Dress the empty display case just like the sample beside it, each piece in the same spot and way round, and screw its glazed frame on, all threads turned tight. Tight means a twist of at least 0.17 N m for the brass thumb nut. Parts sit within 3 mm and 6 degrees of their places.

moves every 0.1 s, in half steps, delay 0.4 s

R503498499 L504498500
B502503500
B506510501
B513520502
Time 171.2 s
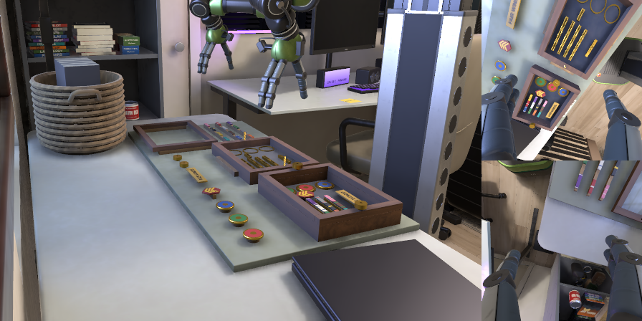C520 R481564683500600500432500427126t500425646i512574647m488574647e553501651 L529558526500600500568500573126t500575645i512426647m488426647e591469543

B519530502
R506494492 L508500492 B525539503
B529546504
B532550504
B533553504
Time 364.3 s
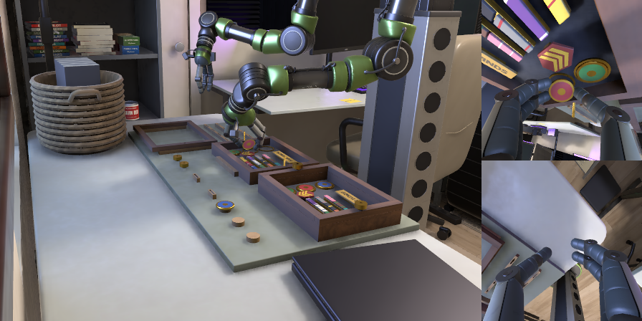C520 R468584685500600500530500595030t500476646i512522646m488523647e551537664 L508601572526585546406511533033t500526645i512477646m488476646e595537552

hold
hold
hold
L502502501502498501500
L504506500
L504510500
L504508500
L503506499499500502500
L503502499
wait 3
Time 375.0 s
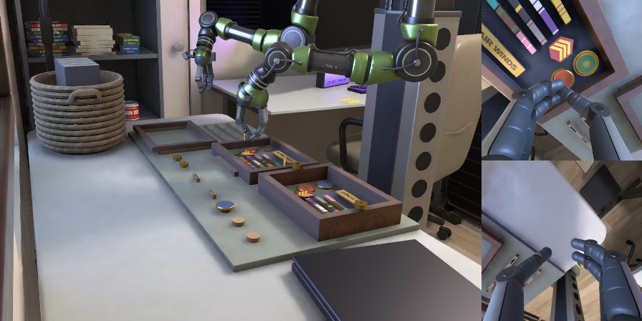C520 R468584685500600500530500595030t500476646i512522646m488523647e551537664 L511596574500600500405500531000t500503644i512495646m488496646e612538554

Lt500500499i500500499m500501499
Lt500499499
Li500501500m500502499
hold
Lt500498500
hold
Lm500503499
Lt500498499
Lm500503499
hold
Lt500499499m500502499
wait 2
L501496498
L499496497
L495508496
L496524494
L498534495
L500532496
L501522498
L503514499
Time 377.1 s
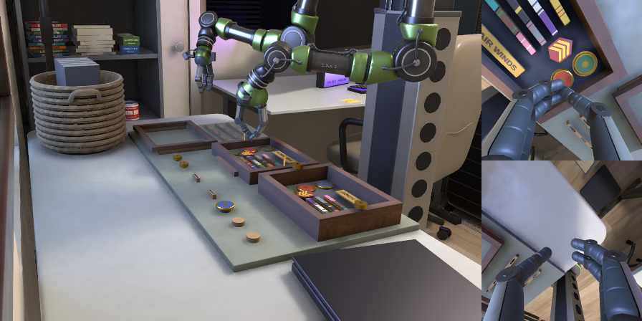C520 R468584685500600500530500595030t500476646i512522646m488523647e551537664 L510596574500600500405500531000t500504644i512494646m488496646e612538554

L502508501
L502506501
L503504499
hold
L504500500
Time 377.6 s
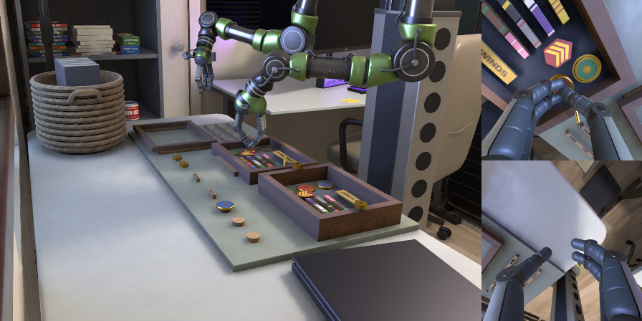C520 R468584685500600500530500595030t500476646i512522646m488523647e551537664 L509602574500600500405500531000t500504644i512494646m488496646e611538554

L506500502
L506502502
L506502502
L506502502
L507502503t500495498i500502499m500505498
Lt500493497i500504498m500507497
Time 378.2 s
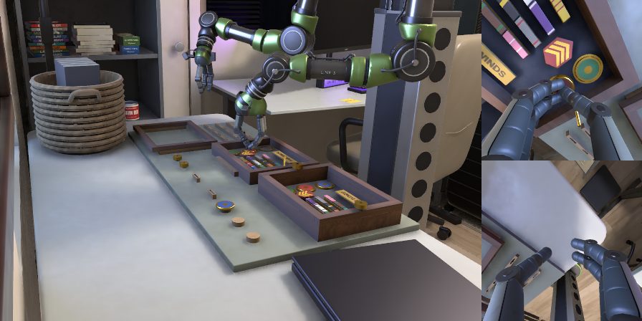C520 R468584685500600500530500595030t500476646i512522646m488523647e551537664 L510602574500600500405500531000t500504644i512495646m488496646e611538554

L504498500
L503486499
L503472499
L503462499
L502460501t500494497
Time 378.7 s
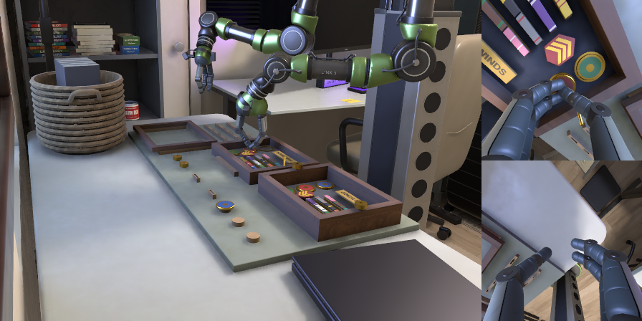C520 R468584685500600500530500595030t500476646i512522646m488523647e551537664 L510603575500600499405500531000t500503644i512496645m488497646e612538554

L502472501
hold
L501494498
Lt500496499i500502500m500504499
Lt500499500i500499500m500502499
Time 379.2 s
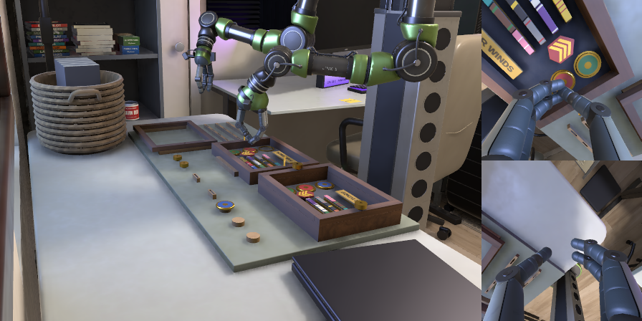C520 R468584685500600500530500595030t500476646i512522646m488523647e551537664 L511598574500600500405500531000t500503644i512496645m488497646e612538554

Lm500501499
Lt500500499
Lt500499499i500501500m500502499
hold
hold
L497512497
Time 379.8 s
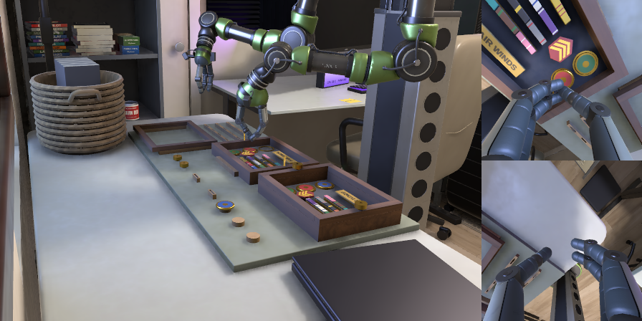C520 R468584685500600500530500595030t500476646i512522646m488523647e551537664 L510596574500600500405500531000t500504644i512494646m488496646e612538554

L492524492502500501500
L491530490
L495530491
L498524495
L501518498
hold
L503504499
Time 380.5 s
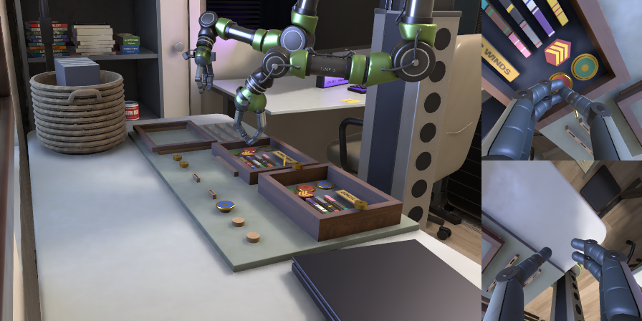C520 R468584685500600500530500595030t500476646i512522646m488523647e551537664 L509600573500600500405500531000t500504644i512494646m488496646e611538554

Lt500499500
L503502499
hold
Lt500496498i500503499m500504498
Lt500493497i500505498m500506498
